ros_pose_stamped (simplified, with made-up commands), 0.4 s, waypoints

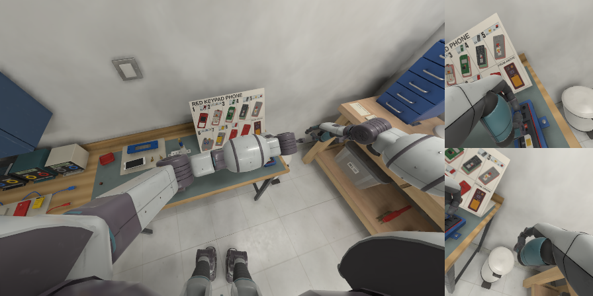R 596 -491 115, -1 0 -100, 98 18 -1, 0, tips 44 96 117, 40 136 150, 7 50 80. L 588 -227 51, 2 -7 -100, -91 -42 1, 0, tips 24 -43 133, 27 -71 136, 9 -54 88. Base. Head 2 56. Camera 111 2 758, 56 2 -83, 3 -100 0
right_pose: {position: {x: 0.5965, y: -0.4909, z: 0.1151}, orientation: {x: -0.640, y: -0.769, z: 0.002, w: 0.004}}
right_gripper: {position: 0.0000}
right_thumb: {thumb_x: 0.0442, thumb_y: 0.0959, thumb_z: 0.1169}
right_index: {index_x: 0.0403, index_y: 0.1361, index_z: 0.1496}
right_middle: {middle_x: 0.0073, middle_y: 0.0497, middle_z: 0.0802}
left_pose: {position: {x: 0.5882, y: -0.2272, z: 0.0507}, orientation: {x: 0.842, y: -0.538, z: 0.030, w: 0.024}}
left_gripper: {position: 0.0000}
left_thumb: {thumb_x: 0.0242, thumb_y: -0.0433, thumb_z: 0.1329}
left_index: {index_x: 0.0269, index_y: -0.0714, index_z: 0.1358}
left_middle: {middle_x: 0.0087, middle_y: -0.0543, middle_z: 0.0881}
base: {forward: 0.0000, left: 0.0000, turn_left: 0.000}
head: {pan: 0.034, tilt: 0.977}

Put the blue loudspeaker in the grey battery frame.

right_pose: {position: {x: 0.5965, y: -0.4904, z: 0.1159}, orientation: {x: -0.639, y: -0.769, z: 0.001, w: 0.004}}
right_gripper: {position: 0.0005}
right_thumb: {thumb_x: 0.0442, thumb_y: 0.0958, thumb_z: 0.1169}
right_index: {index_x: 0.0405, index_y: 0.1352, index_z: 0.1498}
right_middle: {middle_x: 0.0073, middle_y: 0.0497, middle_z: 0.0801}
left_pose: {position: {x: 0.5901, y: -0.2310, z: 0.0370}, orientation: {x: 0.842, y: -0.538, z: 0.034, w: 0.025}}
left_thumb: {thumb_x: 0.0247, thumb_y: -0.0448, thumb_z: 0.1321}
left_index: {index_x: 0.0270, index_y: -0.0698, index_z: 0.1344}
left_middle: {middle_x: 0.0086, middle_y: -0.0543, middle_z: 0.0879}
base: {forward: 0.0000, left: 0.0001, turn_left: 0.000}
head: {pan: 0.032, tilt: 0.977}
